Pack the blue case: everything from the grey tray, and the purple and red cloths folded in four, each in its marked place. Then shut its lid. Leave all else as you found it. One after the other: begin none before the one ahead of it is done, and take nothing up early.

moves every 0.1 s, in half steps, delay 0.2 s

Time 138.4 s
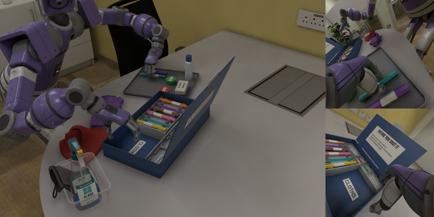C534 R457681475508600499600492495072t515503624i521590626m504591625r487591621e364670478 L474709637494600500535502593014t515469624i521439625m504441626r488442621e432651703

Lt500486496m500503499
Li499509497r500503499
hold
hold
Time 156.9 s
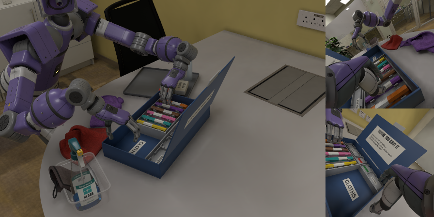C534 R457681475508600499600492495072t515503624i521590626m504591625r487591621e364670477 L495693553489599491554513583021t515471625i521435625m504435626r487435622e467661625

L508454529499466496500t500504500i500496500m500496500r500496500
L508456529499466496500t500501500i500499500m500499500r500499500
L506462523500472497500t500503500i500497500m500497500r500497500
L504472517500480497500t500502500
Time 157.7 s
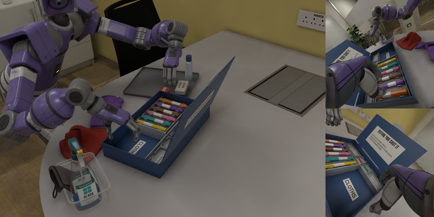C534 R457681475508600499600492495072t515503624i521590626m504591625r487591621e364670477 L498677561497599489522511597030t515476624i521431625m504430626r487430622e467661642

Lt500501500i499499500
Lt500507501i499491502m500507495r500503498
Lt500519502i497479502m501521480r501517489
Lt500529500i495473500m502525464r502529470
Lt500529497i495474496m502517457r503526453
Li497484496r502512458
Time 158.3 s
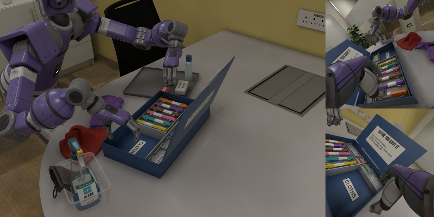C534 R457681475508600499600492495072t515503624i521590626m504591625r487591621e364670477 L498677561497599490522511597038t515483626i520421628m504439619r487435619e467661642

Lm500502488
Lm500500495r500499491
hold
hold
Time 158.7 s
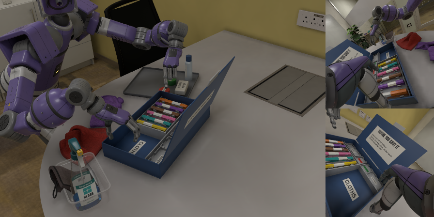C534 R457681475508600499600492495072t515503624i521590626m504591625r487591621e364670477 L498677561497599490522511597069t515511623i516397625m506457577r490460569e468661642

L506496513501494494500t501499501i499500500
L510490528502488490500
L516482546504480486500t500498501
L522480557505474483500t500497501i500501501
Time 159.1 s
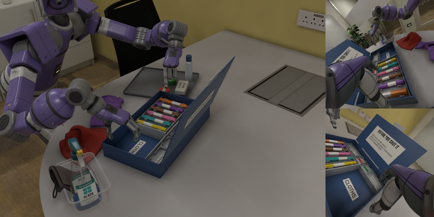C534 R457681475508600499600492495072t515503624i521590626m504591625r487591621e364670477 L499677562498599490521510597071t515512623i515396624m506456574r490460566e467661643

L524478562503470482500e491488566
L523478561503472482500t500497501i501502501
L524476562503472482500
L524476562503472482500t500497500i500503501
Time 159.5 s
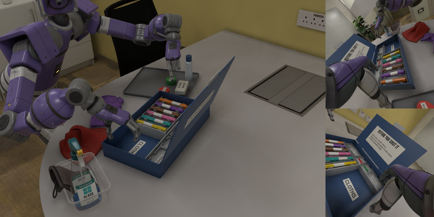C534 R457681475508600499600492495072t515503624i521590626m504591625r487591621e364670478 L503673573511599494505506600067t515509624i515398625m506456574r490460566e466660655

L524478562503472482500t500497501i500506502r500500499
L523478561505470483500t500499500i500501500r500500499
L523482561501470492500t500499500i500501500
L525484560493472501500t500494501i500503501m500500498r500500499
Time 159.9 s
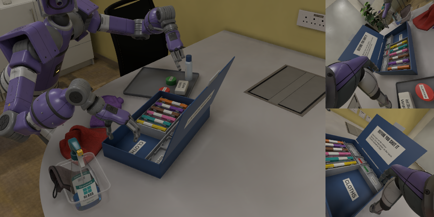C534 R457681475508600499600492495072t515503624i521590626m504591625r487591621e364670478 L509668587525597500485504599062t515506625i515401626m506456574r490460566e463658666

L523492551486476511500t500498500i500499499m500500501r500500501
L517498540482482519500t500498500i500497499m501500500r500500501
L513502533480484523500t500502499i500494498m500500501
L513502533479484525500i500499499
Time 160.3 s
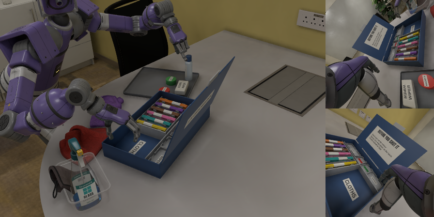C534 R457681475508600499600492495072t515503624i521590626m504591625r487591621e364670478 L514665599525597501465508593056t515502625i515406627m506456573r490460565e459656674

L515502534479484522500t500497501i500504501m500500499r500500499
L513502533479486522500t500499500i500502500m500500501r500500499
L513502533480484523500t500498500i500502500m500500501r500500499
L513504533480484523500t500495500i500506500m500500499r500500499
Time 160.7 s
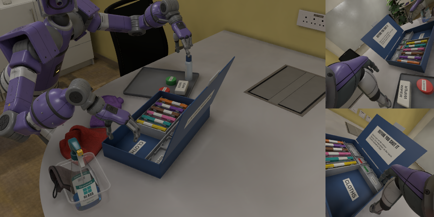C534 R457681475508600499600492495072t515503624i521590626m504591625r487591621e364670478 L516665606510599489453515587058t516503625i515403626m506456574r490460566e456657678

L513504533479484522500t499499499i499501499m500500499r500500501
L512504534478484523500t500498500i500503500r500500501
L512504534480486523500t500501499i500498499m500500501
L513504536480486523500i500501500
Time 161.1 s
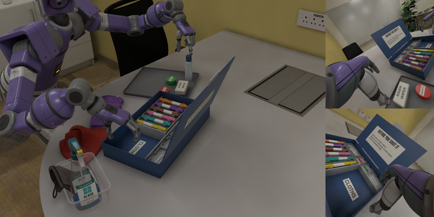C534 R457681475508600499600492495072t515503624i521590626m504591625r487591621e364670478 L518666612496596474441519578051t515498625i515408626m506456573r490460565e454658681

L513504533480484523500i500499500
L513504533480484523500t500499500i500502500
L513504533479484522500i500501500
L511504532479484522500t500498500
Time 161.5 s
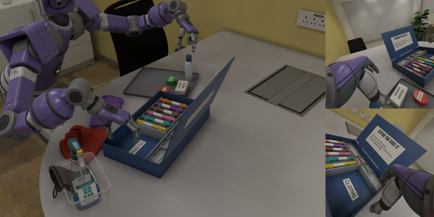C534 R458681475508600499600492495072t515503624i521590626m504591625r487591621e364670478 L520666619483589458429519568052t516499624i515408625m506456574r490460566e452659683

L511506532480484523500
L512506534480484523500t500498500i500501500
L512506534479484525500
L511506532479486522500
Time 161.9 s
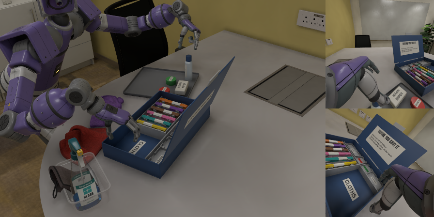C534 R457681475508600499600492495072t515503624i521590626m504591625r487591621e364670478 L522666625475579443419516557050t516498624i515409625m506456574r490460566e450661685

L511506532479486522500i500502500e492502509
L511506532480484523500t500499500i500501500
L512510534480484523500t500494500i500505500m500500499r500500499
L509518531479484522500t500498500i500502500m499500500r500500501
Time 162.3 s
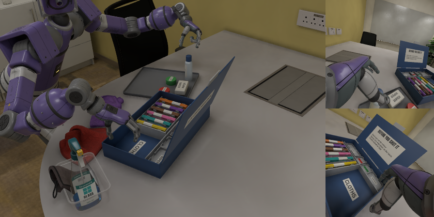C534 R457681475508600499600492495072t515503624i521590626m504591625r487591621e364670477 L524667631470564429412510546049t516497624i515410625m506456574r490460566e448662686

L506546523485488517500i500501500m499500500r500500501
L504576515490494510500m500500501
L502590506497498505500t499501500m501500500
L501590502i500499500r500500499
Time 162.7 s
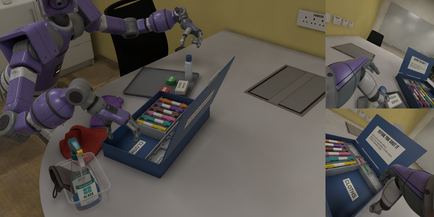C534 R457681475508600499600492495072t515503624i521590626m504591625r487591621e365670477 L526671637470549418406501535044t516494624i515413625m506456574r490460566e446664687

L500572500
L500552500
L500530500
hold
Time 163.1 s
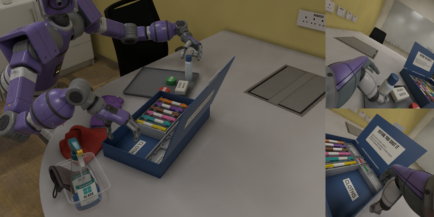C534 R458681475508600499600492495072t515503624i521590626m504591625r487591621e365670477 L527689638469547417406499534045t515494624i515412625m506456574r490460566e445670683

hold
hold
L499502496t500497500i500504500
L497504490t500492500i500508500m500500498r500500498
L493508485t500499500i500501500m499500500r500500501
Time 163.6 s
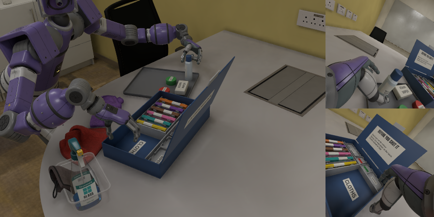C534 R457681475508600499600492495072t515503624i521590626m504591625r487591621e365670477 L527693638469547417406499534045t515494624i515412625m507456574r490460566e446671682

L492510481t500495500i500505500m500500499r500499500
L494510479t500499500i500501500m500500501r500500501
L494510479t500497500i500504500
L492510481t500492500i500508500m500500499r500500498
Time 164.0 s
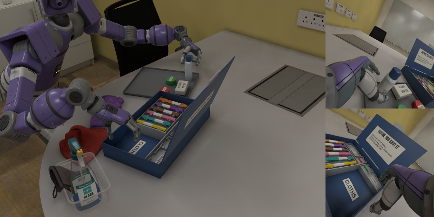C534 R457681475508600499600492495072t515503624i521590626m504591625r487591621e365670477 L525694635469547417406499534039t515490624i515416625m506456573r490460566e444673682

L492510481t500496500i500503500m500500501r500500501
L495508484t500497500i500503500m500500501r500500501
L496504488i500499500m500500501
L497502493i500499500
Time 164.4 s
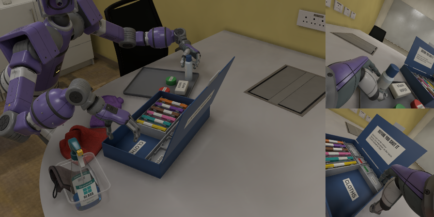C534 R457681475508600499600492495072t515503624i521590626m504591625r487591621e365670477 L524696631469547417406499534029t515484624i515424625m506456573r490460565e443675681

L499502498
hold
hold
Lt500497500i500503500
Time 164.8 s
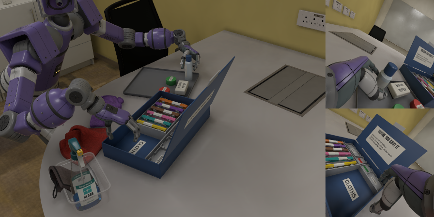C534 R457681475508600499600492495072t515503624i521590626m504591625r487591621e365670477 L523697629469547417406499534029t515484624i515422625m506456574r490460566e442676681

Lt500495500i500505500
Li500505500
Lt500496500i500505500
Lt500496500i500505500
Lt500496500i500505500
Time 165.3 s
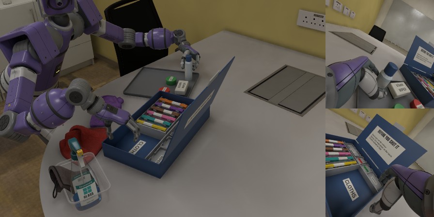C534 R457681475508600499600492495072t515503624i521590626m504591625r487591621e365670477 L523697629469547417406499534024t515480624i515426625m506456574r490460566e442676681

Lt500498499i500503499
Lt501492498i501508498m500500498r500500498
Lt501486497i502514497m500500497r500500497
Lt501484497i502515497m500500497
Lm500500497r500500497
Li501515496m500500497r500500497
